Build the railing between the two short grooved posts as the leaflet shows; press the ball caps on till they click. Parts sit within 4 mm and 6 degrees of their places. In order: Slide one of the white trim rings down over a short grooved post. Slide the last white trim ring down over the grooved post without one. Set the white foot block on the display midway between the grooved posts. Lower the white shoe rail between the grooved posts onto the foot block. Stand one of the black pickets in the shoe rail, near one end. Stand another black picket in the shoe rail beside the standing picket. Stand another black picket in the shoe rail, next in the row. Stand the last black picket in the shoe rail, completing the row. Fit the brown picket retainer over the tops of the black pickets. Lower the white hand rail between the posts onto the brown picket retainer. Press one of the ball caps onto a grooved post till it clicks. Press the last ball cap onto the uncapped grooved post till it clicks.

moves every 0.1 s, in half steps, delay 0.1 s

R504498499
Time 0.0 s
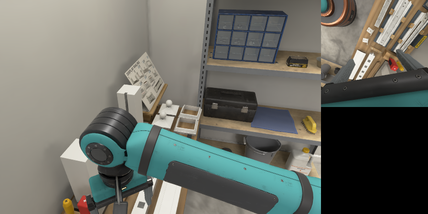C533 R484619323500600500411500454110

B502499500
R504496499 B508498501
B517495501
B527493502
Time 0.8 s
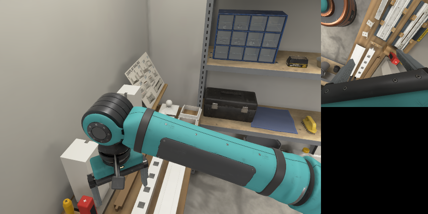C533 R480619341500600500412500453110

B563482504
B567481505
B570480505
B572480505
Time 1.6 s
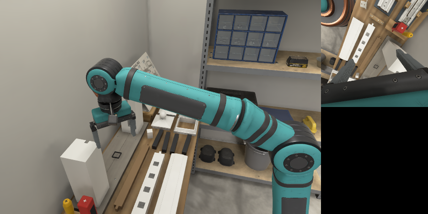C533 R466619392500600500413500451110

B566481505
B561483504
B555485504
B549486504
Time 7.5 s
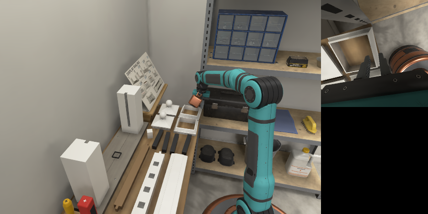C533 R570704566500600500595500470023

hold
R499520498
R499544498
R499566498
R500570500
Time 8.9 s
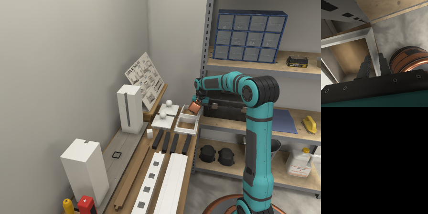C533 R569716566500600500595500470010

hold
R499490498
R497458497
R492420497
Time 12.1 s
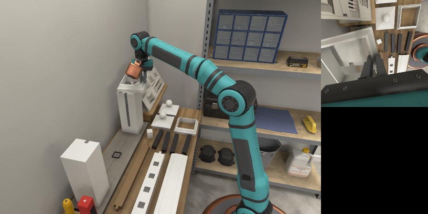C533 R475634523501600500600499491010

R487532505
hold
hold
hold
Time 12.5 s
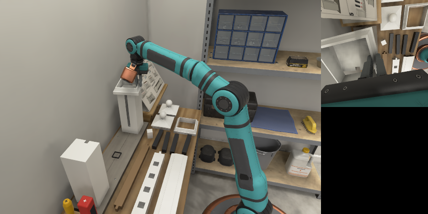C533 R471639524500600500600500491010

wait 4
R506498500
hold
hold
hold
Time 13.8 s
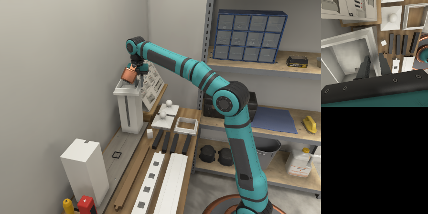C533 R471640524500600500600500491046

R500462496504496499500
R496436491507492497500
R488428481519484493500
R483438472526476490500
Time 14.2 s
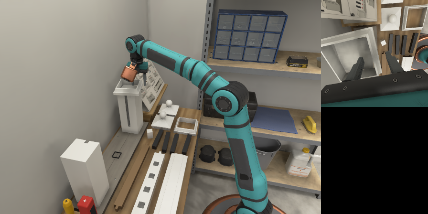C533 R471634523501600502600499493058

R478456466534470487500
R474468461537468484500
R474478461536466482500
R476484460535466480500
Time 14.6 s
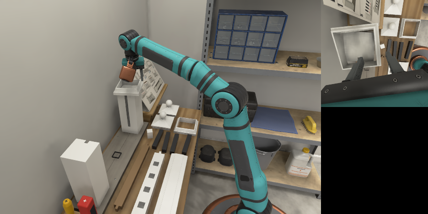C533 R467628518506598519599492508058

R477488462534466478500
R481490462534466478500
R481494462534466476500
R482498464533466474500
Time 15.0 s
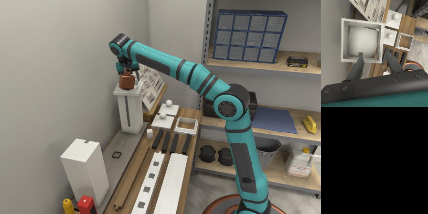C533 R463626513512592538595478523058

R485500465532466473500
R485502467530466471500
R487504473529466470500
R489508476529468470500
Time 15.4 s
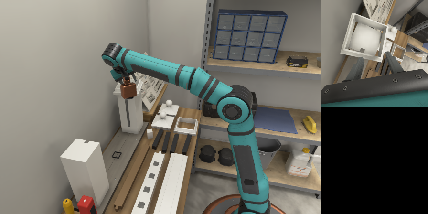C533 R461627508516582555585460534058

R488512481528468468500
R491512482528470468500
R492514486528470466500
R493514488528470466500
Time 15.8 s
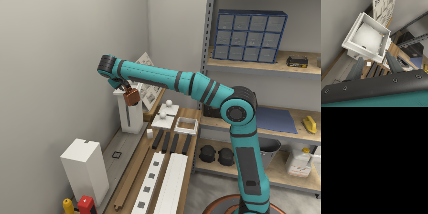C533 R458629505518569570571441540058

R494516490527470464500
R495516491527472464500
R495518493527472464500
R494520496527472464500
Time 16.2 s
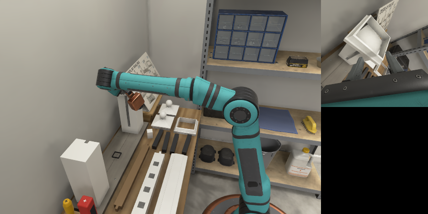C533 R457632503518555581551424540058

R494520496526472462500
R494520496526474462500
R494520496525474460500
R496520500525476460500
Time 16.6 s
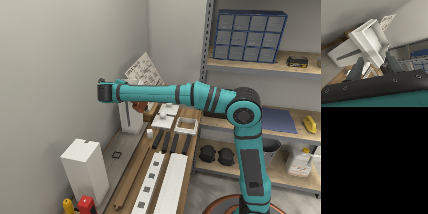C533 R456635503515540591529411534058

R496522512524478461500
R499522524522482464500
R501522540516486475500
R503516548509490486500
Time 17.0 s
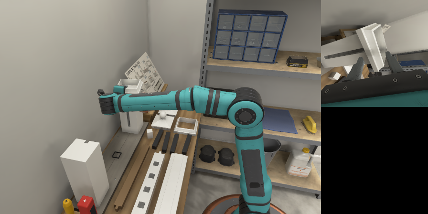C533 R455639505511525596507403525058

R504508539
R505504524502496499500
hold
hold
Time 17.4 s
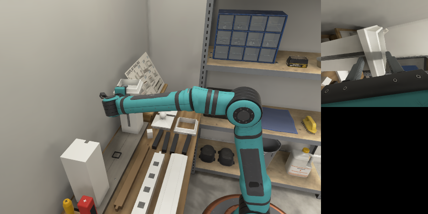C533 R455641511509522597502402522058

hold
R504496500500500500475
hold
hold
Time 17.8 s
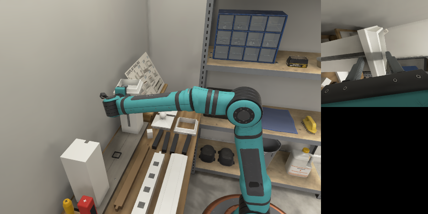C533 R455641511508522597502402522046

hold
R502498499
R502494499
R502490499500502500490
R498490501498508501500
R494490502501516502500
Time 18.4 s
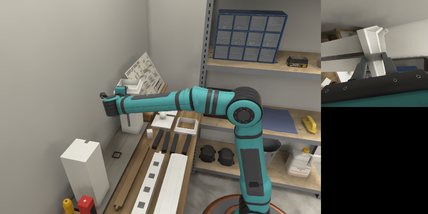C533 R455640511509522597502402522040

R490492502501524502500
R488496502501526502500
R492496501500520500500
R498496501500512500500
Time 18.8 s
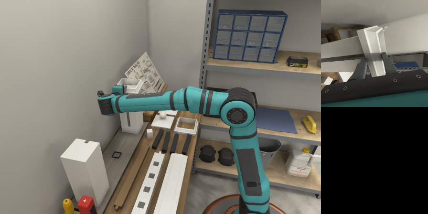C533 R453640511519523595505403522040

hold
hold
R502496499
hold
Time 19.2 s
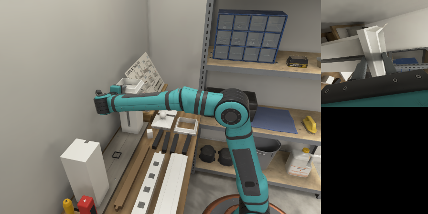C533 R453640511523523595506403522040

hold
R502498499
R503500501
R503508501
R503518501
R502532499
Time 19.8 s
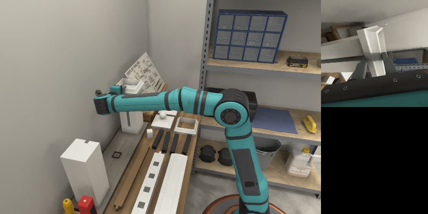C533 R453641512523523595506403522040

R504540499
R504534499
hold
hold
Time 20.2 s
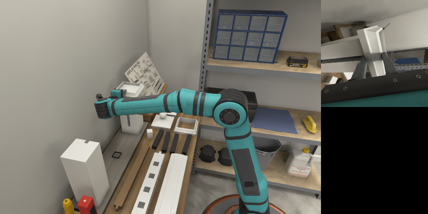C533 R453647512523523595506403522040

R502500499
hold
hold
R502498499500500500510
R504496499500500500504
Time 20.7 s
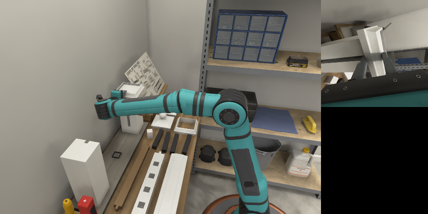C533 R453647512523523595506403522043

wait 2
R504496499
R502496495
R501498491502502499500
R501508491
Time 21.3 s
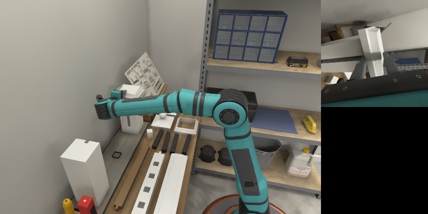C533 R453647511523523595506403522044

R500524494
R501556497
R502586499
R502610499
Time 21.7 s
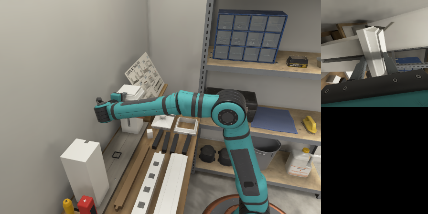C533 R452654511524522595505402521044

R504622499
R504626499
R504626499
R504626499
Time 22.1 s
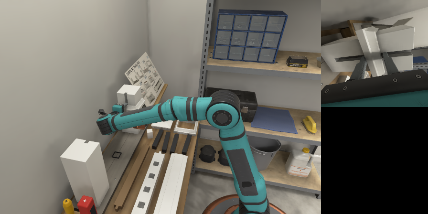C533 R452673511524522595505402521044

R504626499
R502626499
R502624499498500501500
R502608499494500502500
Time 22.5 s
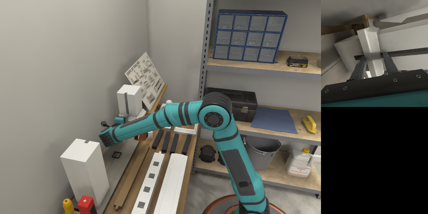C533 R452692510524522595505402521044

R503590497491500504500
R502568495484500504500
R502552493478500504500
R500534494472500506500
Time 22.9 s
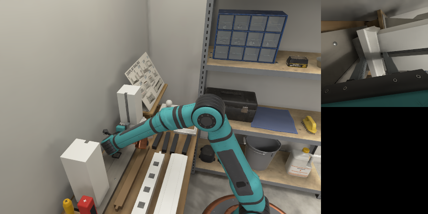C533 R452705510523528593507404527044

R499520492469500508500
R500508494475500507500
hold
hold
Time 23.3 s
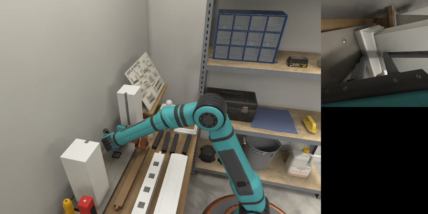C533 R452708509522541588510409540044

hold
hold
R514472475497504503500
R528450455492508507500
R557444448482518515500
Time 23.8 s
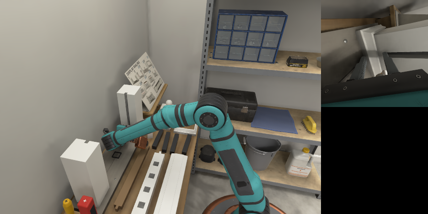C533 R452707508522543588511410541044

R584454457476524522500
R605472473472530528500
R614480478471532530500
R615482482471534530500
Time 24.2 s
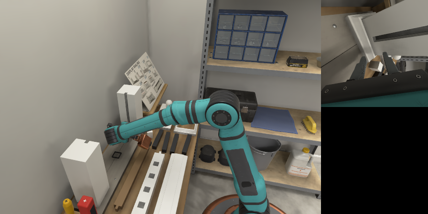C533 R464701502527555579526417549044

R616484485471536530500
R613484493473538530500
R612486502473540530500
R608490512475540529500
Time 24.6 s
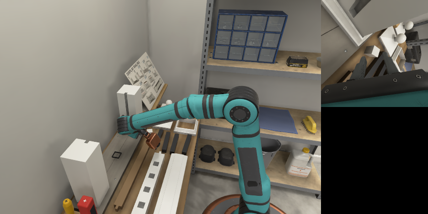C533 R481699500530570565548430553044

R607492521476542526500
R603494533478542526500
R601498545480544525500
R598500559481546524500
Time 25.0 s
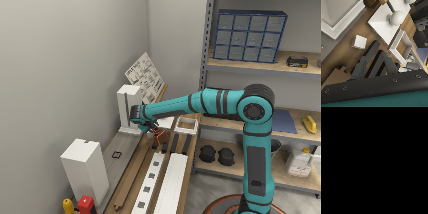C533 R497698503532582548569445548044

R597502568483548522500
R594504578484548521500
R589504582485548523500
R582504580487546522500
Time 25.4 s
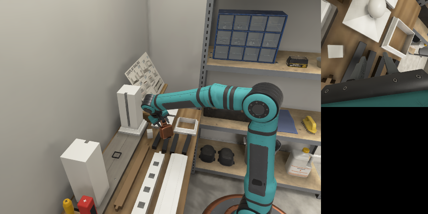C533 R511699513531589532585458533044

R574504576488546524500
R565502569486546525500
R557500564487546527500
R545498556487544528500
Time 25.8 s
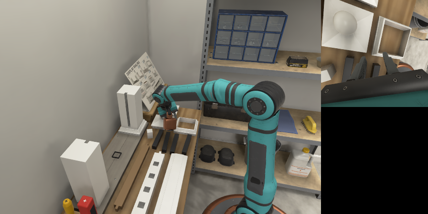C533 R522700525526595518595472514044

R535496547488542530500
R526498539486542531500
R521502533486540531500
R515516528487538528500
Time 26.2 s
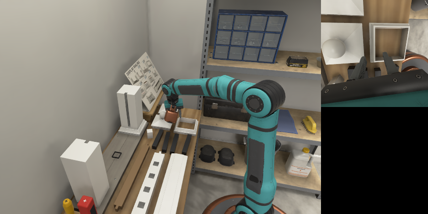C533 R528700532513599507599487493044

R513530523490532525500
R508528516494522517500
R505520509
hold
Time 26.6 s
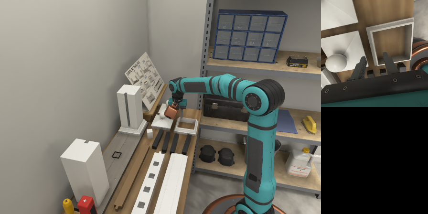C533 R529704536502600500597499477044

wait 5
R499498498
hold
hold
R499506498501500502478
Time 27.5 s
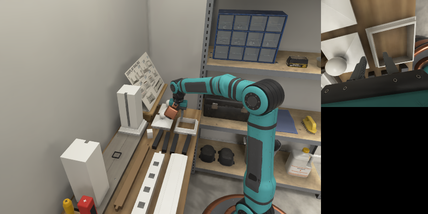C533 R529704536501600500597499476044

R501518497
R501534497
R501546497
R499552498
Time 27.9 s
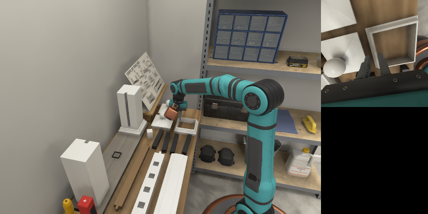C533 R529708536500600500597500476022

R499554498
R499540498
R501524497
hold
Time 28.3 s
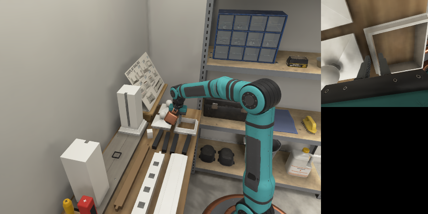C533 R529715536500600500597500476022

hold
R502498499
hold
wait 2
R500498500498500501478
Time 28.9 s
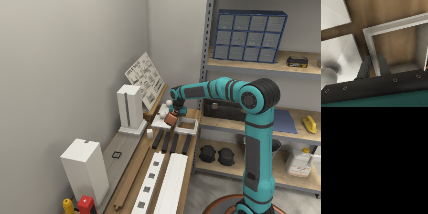C533 R529716536500600500597500476022

hold
hold
R501498497500500500500
R501478497500502500500
R500440496500504500500
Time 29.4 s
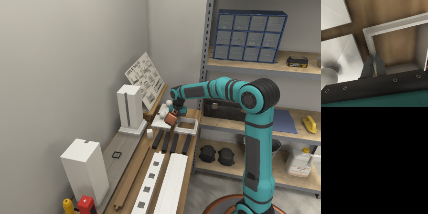C533 R529716536499600500597500476010

R499400492500514500500
R495372487502528499500
R492360479502540499500
R489356476502548499500
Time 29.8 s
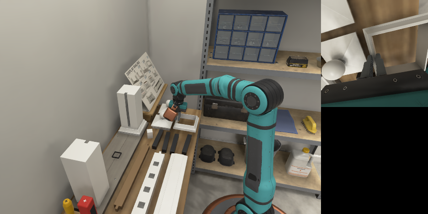C533 R529703535499600500595500468010

R486358473500552500500
R484360470500554500500
R479366463500554500500
R474376454500554500500
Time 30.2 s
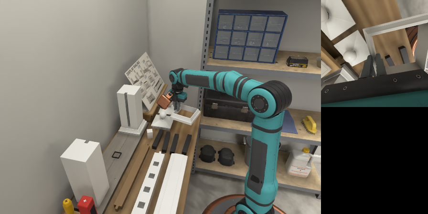C533 R526681531500600500583500444010

R468384444500554500500
R462396433500554500500
R454406425500554500500
R448414415500554500500
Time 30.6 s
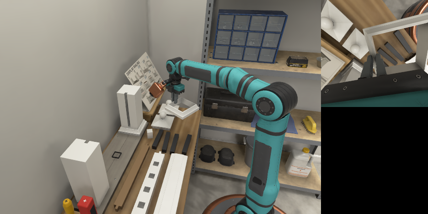C533 R521664523500600500563500422010

R443422406498554501500
R438430400498554501500
R434438395498554501500
R429442388500554500500
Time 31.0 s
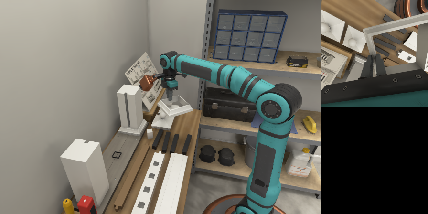C533 R512653509500600500538500408010

R427446382500554500500
R423450377500554500500
R422454376499554503500
R422458374499554503500
